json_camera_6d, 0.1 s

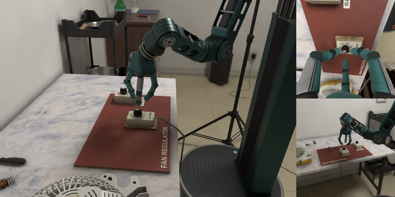R -29 -3 808, -9 90 43, 83 31 -46, 35, tips 0 -25 152, 22 13 153, -23 13 153. Camera 1186, 1 -88 -47
{"arm": {"position": [-0.029, -0.003, 0.808], "rotation": [0.543, -0.316, 0.778, 0.834, 0.307, -0.458], "gripper": 0.035, "thumb": [0.000, -0.025, 0.152], "index": [0.022, 0.013, 0.153], "middle": [-0.023, 0.013, 0.153]}}

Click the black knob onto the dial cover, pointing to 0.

{"arm": {"position": [-0.014, -0.040, 0.797], "rotation": [0.519, -0.183, 0.835, 0.820, 0.383, -0.425], "gripper": 0.035, "thumb": [0.000, -0.025, 0.152], "index": [0.022, 0.013, 0.153], "middle": [-0.022, 0.013, 0.153]}}
